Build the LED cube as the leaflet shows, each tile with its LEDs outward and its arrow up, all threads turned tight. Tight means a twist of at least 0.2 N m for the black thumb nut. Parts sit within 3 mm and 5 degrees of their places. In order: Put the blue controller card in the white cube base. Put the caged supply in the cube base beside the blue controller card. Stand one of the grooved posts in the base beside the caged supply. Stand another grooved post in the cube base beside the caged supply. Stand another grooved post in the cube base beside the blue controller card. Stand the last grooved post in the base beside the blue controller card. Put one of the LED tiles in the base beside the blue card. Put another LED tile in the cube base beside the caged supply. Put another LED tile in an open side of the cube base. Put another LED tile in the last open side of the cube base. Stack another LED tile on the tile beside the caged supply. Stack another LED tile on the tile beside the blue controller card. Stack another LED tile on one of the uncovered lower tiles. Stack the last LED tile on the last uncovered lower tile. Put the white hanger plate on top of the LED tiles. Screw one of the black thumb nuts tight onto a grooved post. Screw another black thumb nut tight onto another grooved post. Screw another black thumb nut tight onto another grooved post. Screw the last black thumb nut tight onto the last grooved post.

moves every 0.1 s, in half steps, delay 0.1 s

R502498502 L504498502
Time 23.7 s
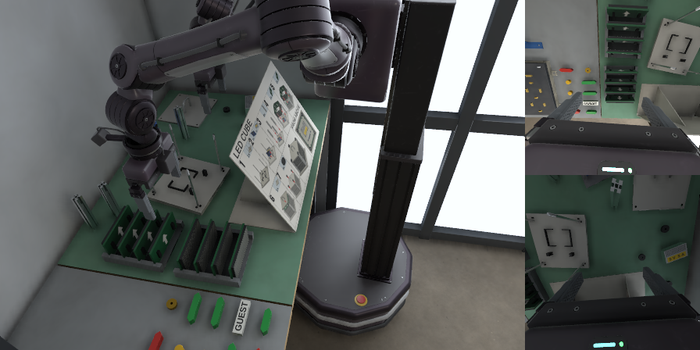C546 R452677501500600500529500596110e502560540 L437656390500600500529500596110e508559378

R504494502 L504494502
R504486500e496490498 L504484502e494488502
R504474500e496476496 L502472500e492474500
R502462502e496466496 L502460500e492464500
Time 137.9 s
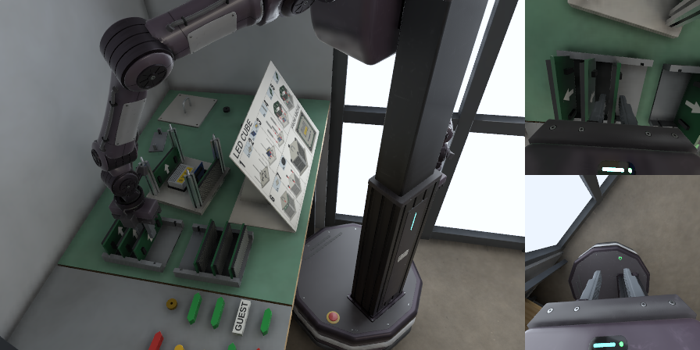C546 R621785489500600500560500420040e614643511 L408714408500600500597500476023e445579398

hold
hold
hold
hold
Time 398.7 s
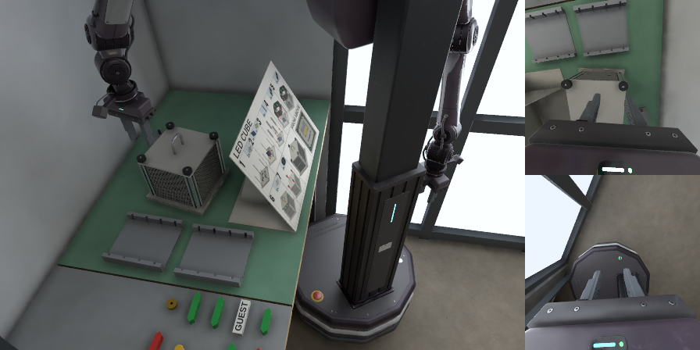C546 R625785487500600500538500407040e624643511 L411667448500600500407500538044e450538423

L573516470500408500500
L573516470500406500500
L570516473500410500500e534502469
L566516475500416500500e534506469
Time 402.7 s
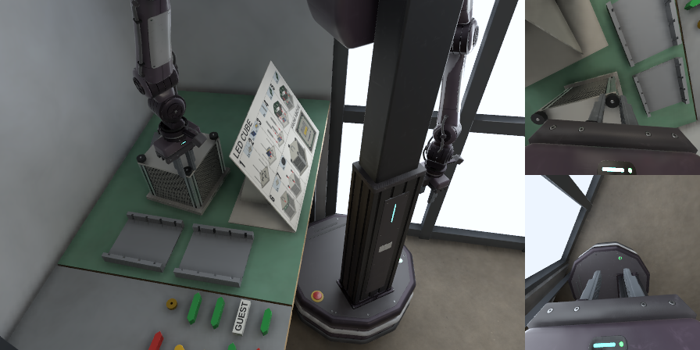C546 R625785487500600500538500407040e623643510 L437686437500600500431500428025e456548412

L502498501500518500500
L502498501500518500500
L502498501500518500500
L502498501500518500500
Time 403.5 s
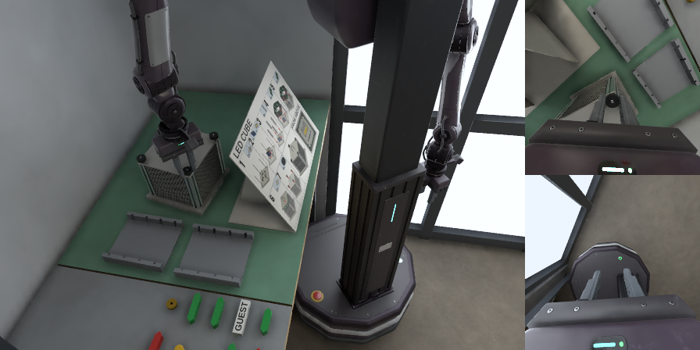C546 R625785487500600500538500407040e623643510 L437686437500600500414500448024e454547414

hold
hold
hold
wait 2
L503498500500506500500
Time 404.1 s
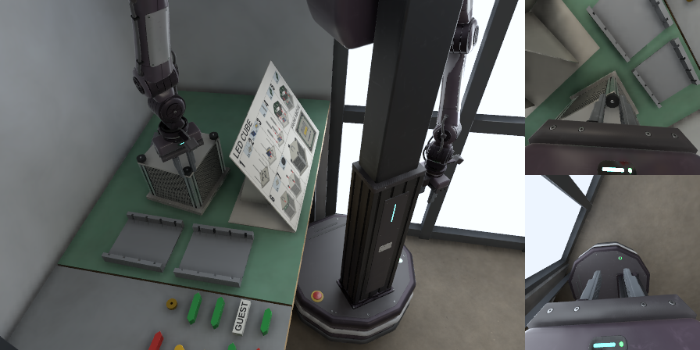C546 R625785487500600500538500407040e624643511 L437686437500600500415500448023e455547414

L503498500500514500500
L502498501500520500500
L502498501500522500500
L502498501500522500500
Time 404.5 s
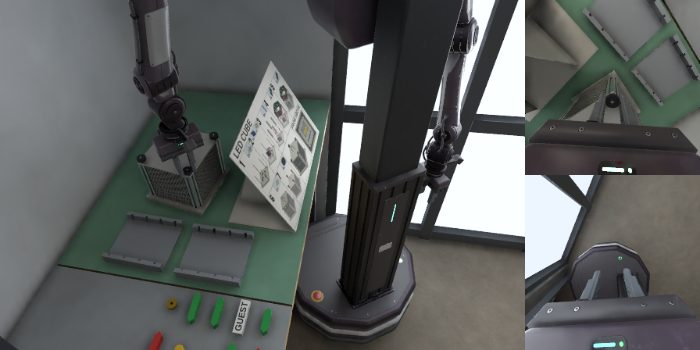C546 R625785487500600500538500407040e624643511 L437686437500600500411500454023e454546414

L502498501500520500500
R502500501 L502498501500514500500
hold
hold
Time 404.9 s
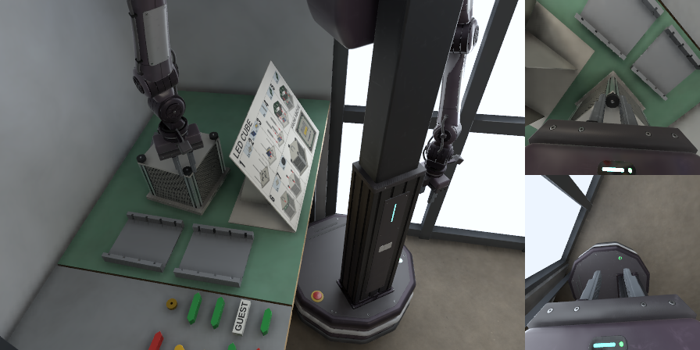C546 R625785487500600500538500407040e624643511 L437686437500600500407500464024e453546415

hold
L503498500500502500520
hold
hold
hold
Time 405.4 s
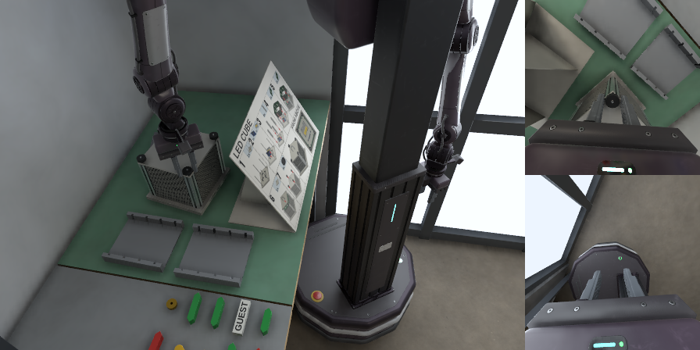C546 R625785487500600500538500407040e624643511 L437686437500600500406500465036e453546415

hold
hold
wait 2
L502486501
L502468501
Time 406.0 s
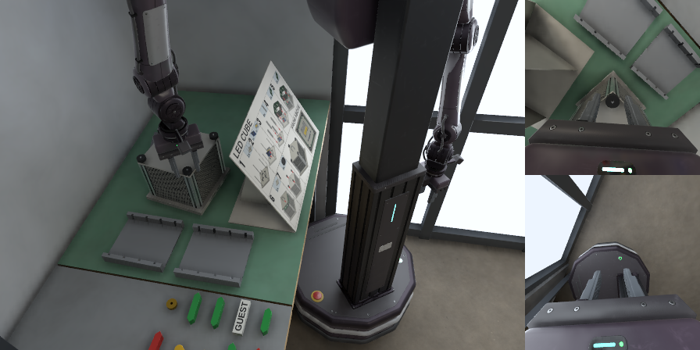C546 R625785487500600500538500407040e624643511 L437686437501600500406501466043e453546415

L503446500
L502428501e548450486
L502418501e557446488
L503422500e554448496
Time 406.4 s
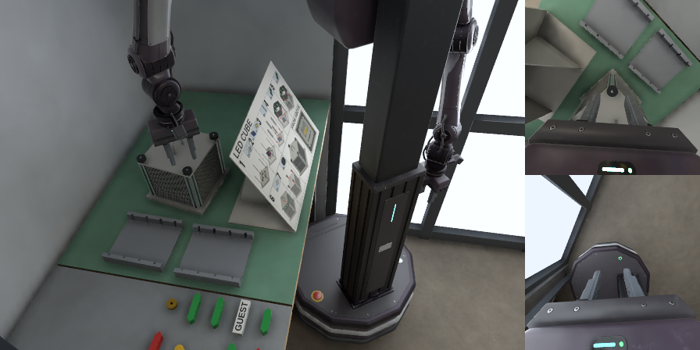C546 R625785487500600500538500407040e624643511 L437673437500600500406500466043e461538413

L503440500e540460500
L502462501
L500482503
hold
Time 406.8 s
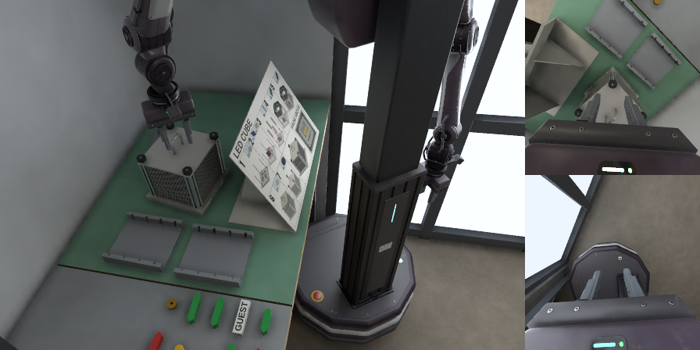C546 R625785487500600500538500407040e623643510 L437661437500600500406500466043e470529413

hold
hold
hold
hold
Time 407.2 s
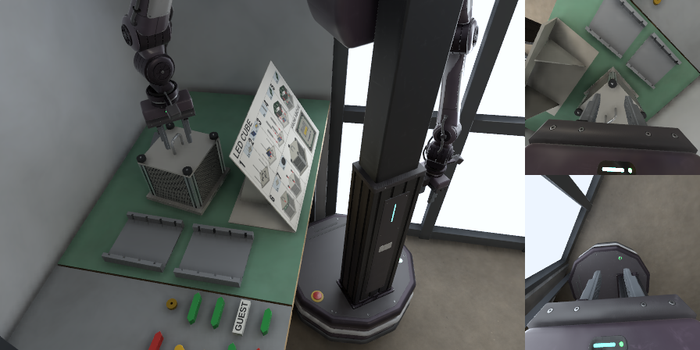C546 R625785487500600500538500407040e623643510 L437661437501600500406500466043e470528413

hold
hold
hold
hold
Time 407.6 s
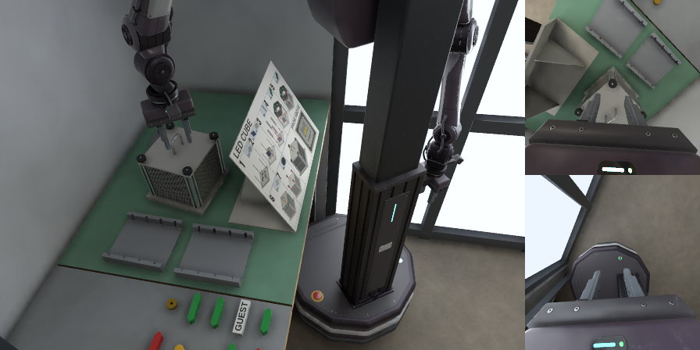C546 R625785487500600500538500407040e623643510 L437661437500600500406500466043e470528413

hold
hold
hold
hold
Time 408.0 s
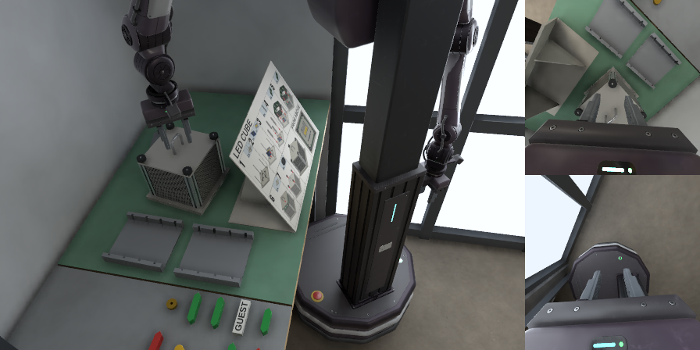C546 R625785487500600500538500407040e623643510 L437661437500600500406500466043e470528413

done
